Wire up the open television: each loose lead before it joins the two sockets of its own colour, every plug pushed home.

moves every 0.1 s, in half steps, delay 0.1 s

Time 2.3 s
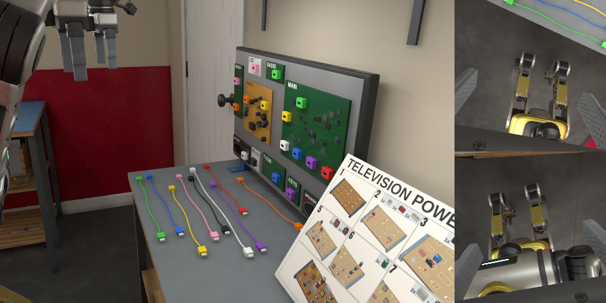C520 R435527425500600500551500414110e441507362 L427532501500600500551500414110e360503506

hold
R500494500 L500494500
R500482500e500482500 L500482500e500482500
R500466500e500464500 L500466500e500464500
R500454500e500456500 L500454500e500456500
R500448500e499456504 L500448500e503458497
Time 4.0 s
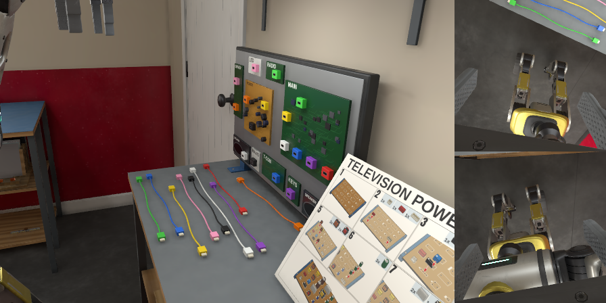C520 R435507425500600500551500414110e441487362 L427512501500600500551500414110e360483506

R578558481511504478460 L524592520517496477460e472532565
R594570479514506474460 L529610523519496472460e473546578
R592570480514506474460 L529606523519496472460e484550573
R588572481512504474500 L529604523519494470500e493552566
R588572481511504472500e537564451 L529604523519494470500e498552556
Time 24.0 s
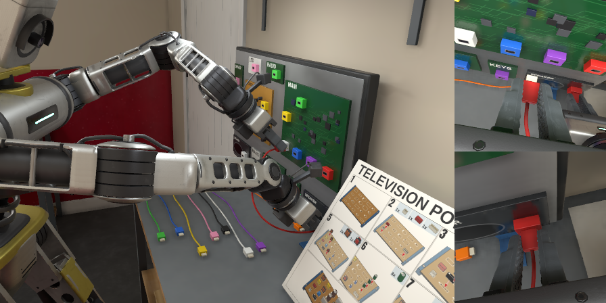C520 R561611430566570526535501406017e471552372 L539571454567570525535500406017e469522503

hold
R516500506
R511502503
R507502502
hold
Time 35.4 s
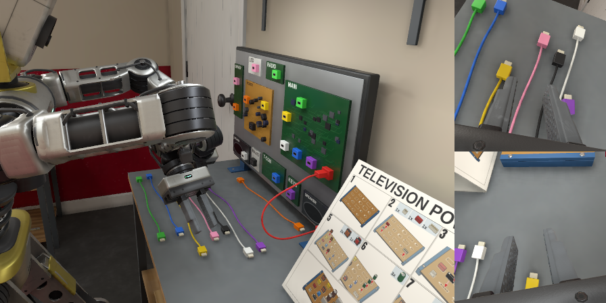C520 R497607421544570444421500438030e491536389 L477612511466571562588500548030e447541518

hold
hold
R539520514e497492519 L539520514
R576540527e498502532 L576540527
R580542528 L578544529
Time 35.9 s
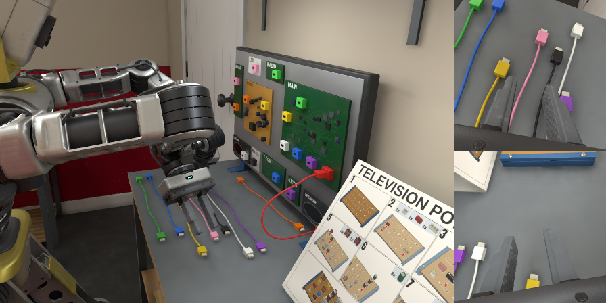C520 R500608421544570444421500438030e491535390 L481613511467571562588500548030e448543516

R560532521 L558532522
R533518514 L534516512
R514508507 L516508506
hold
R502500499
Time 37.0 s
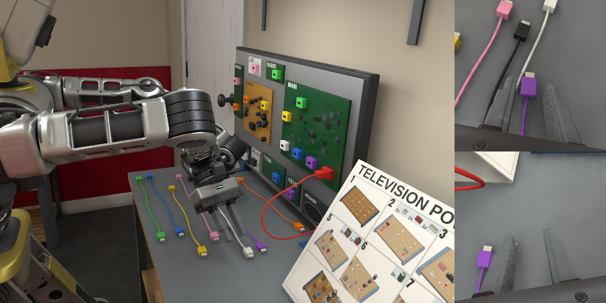C520 R513616426543571444421500438030e491539395 L493624519467571562588500547030e451554509

L497512505
hold
hold
L498500501500500500470
hold
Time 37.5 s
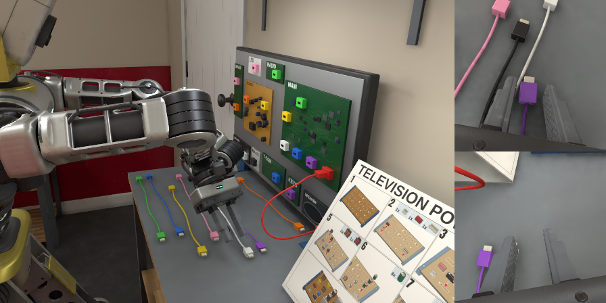C520 R513616426543571444421500438030e491539395 L492627520467571563589500546030e450555510

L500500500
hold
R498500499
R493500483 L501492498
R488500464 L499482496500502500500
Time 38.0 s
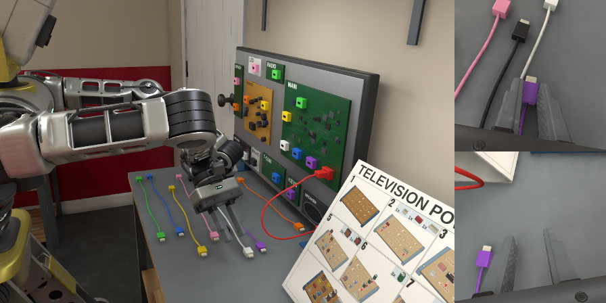C520 R513616425543571444421500438030e491539395 L491627520467571563589500546016e450555510

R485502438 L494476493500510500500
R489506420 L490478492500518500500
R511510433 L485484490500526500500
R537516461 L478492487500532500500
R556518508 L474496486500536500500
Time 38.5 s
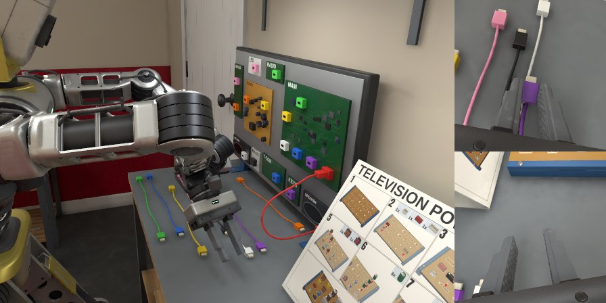C520 R513617409544571445421500438030e491537381 L489622518478571567595500532017e449548515

R565516549 L474498486501538502500
R557512582 L475498484499538502500
R541512599 L475498484498536501500
R520508604 L479496485500536500500
R504506600 L488496487500538500500
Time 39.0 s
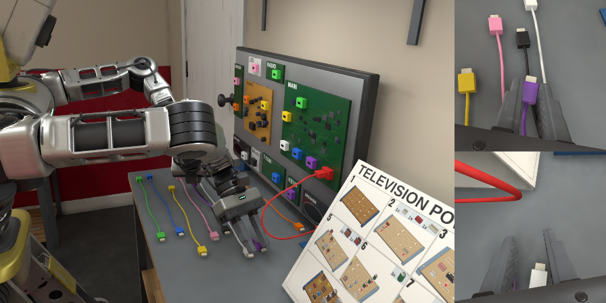C520 R527621426543571444421499439030e491543395 L482621514503571570600500497016e445540521

R496504580 L506496490500538500500
R492502554 L520498497500538500500e490490515
R495500526 L532498504501538502500e486506526
R498500509 L539498508500538500500e484502527
R501500502 L539500508500538500500e483504529
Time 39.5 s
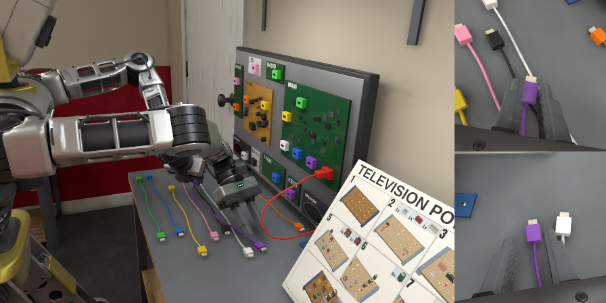C520 R526622441543571444421499439030e488549410 L486620513527571565592500462016e443537526

L537498507500536500500e482510532
L529500507500528500500e484504525
L522500505499520498500e490502515
L513500503500512500500e494498508
L504500501500504500500
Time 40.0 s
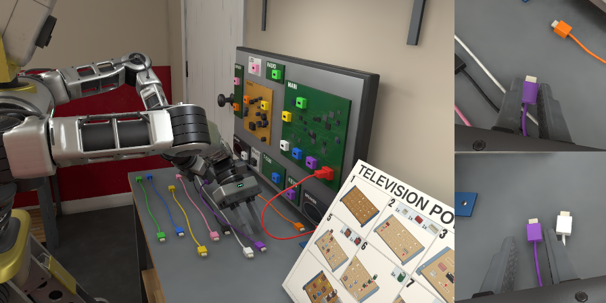C520 R526622442543571444421500438030e488549410 L494620515543571556579500439016e439538532

hold
hold
hold
R505516488499502498500
R509530479
R509530479500502500500
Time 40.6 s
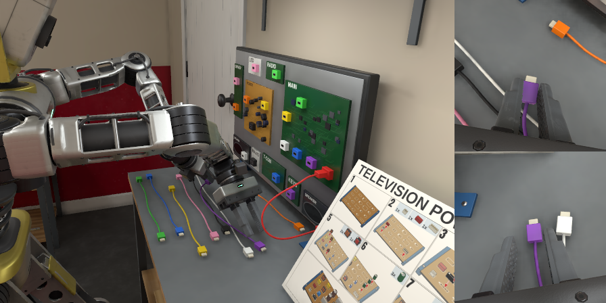C520 R526623441543570444421500439030e488549410 L494620515544571556579500438016e438538532

R507520488
R505510495
R501504498
hold
R500502500500500500470
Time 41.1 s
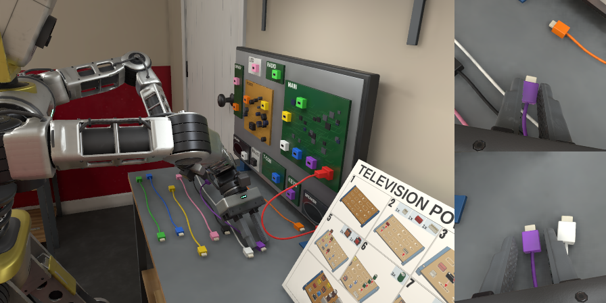C520 R528628438543570444420500439030e488552409 L494620515544571556579500438016e438538532

hold
hold
hold
hold
hold
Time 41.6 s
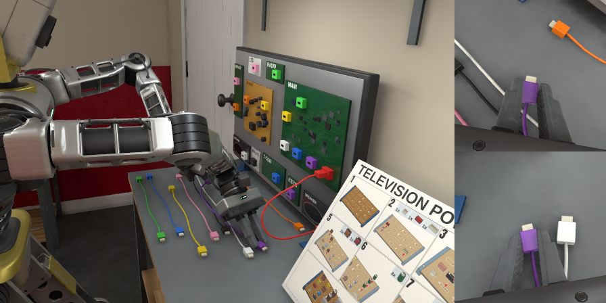C520 R528628438543570444420500440017e488552409 L494620515544571556579500438016e438538532

R498498501 L500500500500502500500
R497492503 L500500500500506500500
R496484507500498500500 L501500498500514500500
R494478510500492500500 L503500497500524500500e483506523
R494478510500486500500 L503500497500532500500e472510536
R500484508500476500500 L503500497500536500500
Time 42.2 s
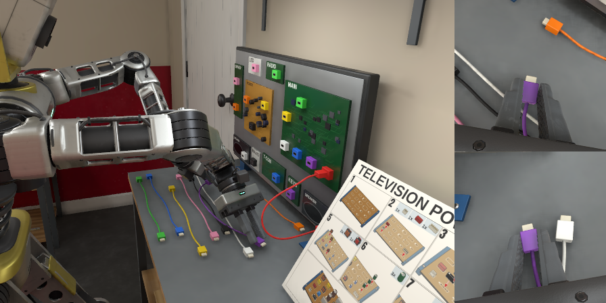C520 R527625439544571445422500437017e488550409 L495620514549571551572500430016e436538535

R504494507500468500500 L505500495500538500500
R503498505500464500500 L504500493500536500500e466504536
R503500505500462500500 L502500493498536501500e461516539
R503500505500462500500 L503500495498530501500e467516532
R503500505500462500500e508494461 L504498493500520500500
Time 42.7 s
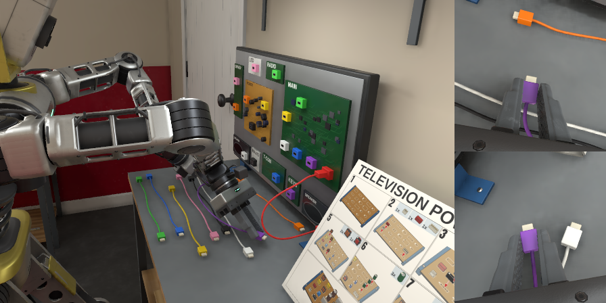C520 R528623441559570460444500417017e490544403 L496620513563571531544500410016e428539544

R504498507500462500500 L514498482500510500500e501516502
R503496505501462502500 L527496470500504500500e516518490
R504478507500462500500 L545492453e539508467
R505456505500462500500 L562488436e556500446
R509428504500462500500 L573484423e562500432
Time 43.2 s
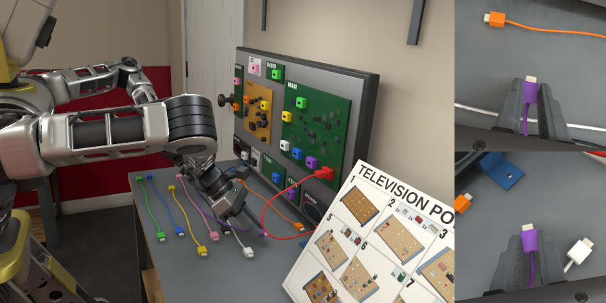C520 R529621443569571483476500403017e491540393 L502619506566571525535500406016e430543543

R515406502500462500500 L575484418e560502424
R521394501500462500500 L575484418
R527394499501462502500e480462410 L575486418499502498500
R536396495501462502500e479476413 L575486418
R541398491500464500500 L576484420
